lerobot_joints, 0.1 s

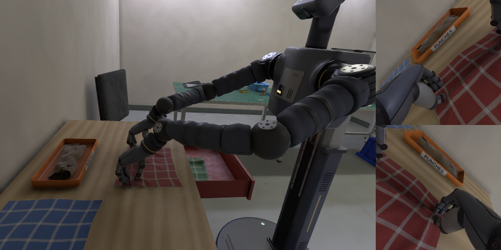R joints 56 24 -68 73 31 -61 50, 673 -122 814, 1 0 -100, 100 3 1, 2, tips 16 40 121, 21 56 124, 4 59 124, -12 57 122, -27 59 109. L joints 66 21 -83 66 44 -50 47, 689 91 815, 1 0 -100, -98 18 -1, 15, tips 15 -31 124, 21 -61 126, 4 -62 125, -12 -60 122, -27 -64 109. Torso joints 698. Base. Camera 650 769 1279, -19 -91 -36, -98 17 9
{"right_j1.pos": 56.3, "right_j2.pos": 23.7, "right_j3.pos": -67.7, "right_j4.pos": 72.6, "right_j5.pos": 31.2, "right_j6.pos": -60.6, "right_j7.pos": 49.8, "right_grip.pos": 2, "right_thumb_x.pos": 16.1, "right_thumb_y.pos": 40.1, "right_thumb_z.pos": 121.2, "right_index_x.pos": 20.8, "right_index_y.pos": 55.8, "right_index_z.pos": 124.0, "right_middle_x.pos": 4.2, "right_middle_y.pos": 59.1, "right_middle_z.pos": 124.0, "right_ring_x.pos": -12.5, "right_ring_y.pos": 56.8, "right_ring_z.pos": 122.0, "right_little_x.pos": -27.1, "right_little_y.pos": 59.2, "right_little_z.pos": 109.4, "left_j1.pos": 66.2, "left_j2.pos": 21.2, "left_j3.pos": -83.2, "left_j4.pos": 65.7, "left_j5.pos": 43.6, "left_j6.pos": -50.1, "left_j7.pos": 46.8, "left_grip.pos": 16, "left_thumb_x.pos": 15.1, "left_thumb_y.pos": -31.2, "left_thumb_z.pos": 124.3, "left_index_x.pos": 20.9, "left_index_y.pos": -61.4, "left_index_z.pos": 125.5, "left_middle_x.pos": 4.0, "left_middle_y.pos": -61.5, "left_middle_z.pos": 125.4, "left_ring_x.pos": -12.4, "left_ring_y.pos": -60.4, "left_ring_z.pos": 122.0, "left_little_x.pos": -27.3, "left_little_y.pos": -64.3, "left_little_z.pos": 109.2, "t1.pos": 698.4, "forward.pos": 0.0, "left.pos": 0.0, "turn_left.pos": 0.0}

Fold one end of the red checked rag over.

{"right_j1.pos": 56.3, "right_j2.pos": 23.7, "right_j3.pos": -67.7, "right_j4.pos": 72.5, "right_j5.pos": 31.2, "right_j6.pos": -60.6, "right_j7.pos": 49.7, "right_grip.pos": 0, "right_thumb_x.pos": 16.2, "right_thumb_y.pos": 43.8, "right_thumb_z.pos": 120.2, "right_index_x.pos": 20.8, "right_index_y.pos": 52.3, "right_index_z.pos": 122.9, "right_middle_x.pos": 4.2, "right_middle_y.pos": 57.2, "right_middle_z.pos": 124.0, "right_ring_x.pos": -12.5, "right_ring_y.pos": 55.6, "right_ring_z.pos": 122.0, "right_little_x.pos": -27.1, "right_little_y.pos": 56.7, "right_little_z.pos": 109.4, "left_j1.pos": 66.1, "left_j2.pos": 21.2, "left_j3.pos": -83.2, "left_j4.pos": 65.6, "left_j5.pos": 43.6, "left_j6.pos": -50.0, "left_j7.pos": 46.7, "left_grip.pos": 8, "left_thumb_x.pos": 15.1, "left_thumb_y.pos": -35.3, "left_thumb_z.pos": 124.3, "left_index_x.pos": 20.9, "left_index_y.pos": -55.9, "left_index_z.pos": 125.5, "left_middle_x.pos": 4.0, "left_middle_y.pos": -56.5, "left_middle_z.pos": 125.4, "left_ring_x.pos": -12.4, "left_ring_y.pos": -54.4, "left_ring_z.pos": 122.0, "left_little_x.pos": -27.3, "left_little_y.pos": -59.3, "left_little_z.pos": 109.2, "t1.pos": 698.4, "forward.pos": 0.1, "left.pos": 0.0, "turn_left.pos": 0.0}
